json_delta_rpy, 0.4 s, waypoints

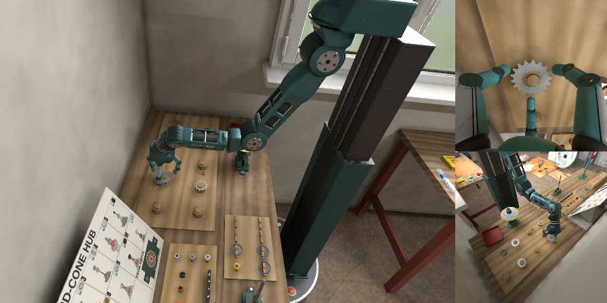R 551 -21 45, 0 0 -100, -82 57 0, 81, tips 0 -49 153, 42 24 153, -42 24 152. Base. Camera 402 802 914, -9 -75 -66, -99 2 11

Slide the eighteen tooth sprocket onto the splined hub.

{"arm": {"position": {"x": -0.1, "y": -0.1, "z": 0.1}, "grip": 0.37, "thumb": {"thumb_x": 0.0, "thumb_y": 15.0, "thumb_z": 0.1}, "index": {"index_x": -13.2, "index_y": -7.3, "index_z": 0.0}, "middle": {"middle_x": 12.2, "middle_y": -7.3, "middle_z": 0.0}}}
